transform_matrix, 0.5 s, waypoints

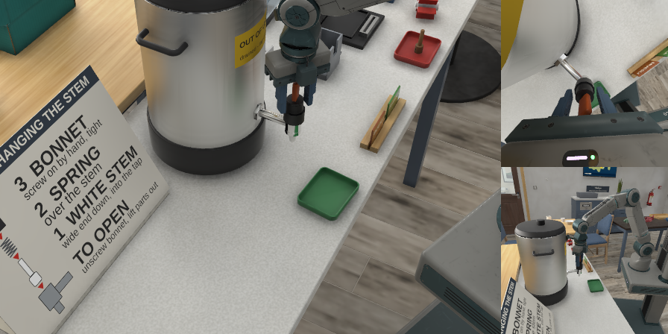R 504 225 183, 1 -1 -100, -29 -96 1, 46. Camera -207 962 1105, 51 -45 -73, -66 -76 1
matrix: 0.958 -0.287 0.007 0.504 -0.287 -0.958 -0.007 0.225 0.009 0.005 -1.000 0.183; gripper: 0.046

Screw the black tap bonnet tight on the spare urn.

matrix: 0.684 0.729 0.006 0.504 0.729 -0.684 -0.004 0.225 0.001 0.007 -1.000 0.183
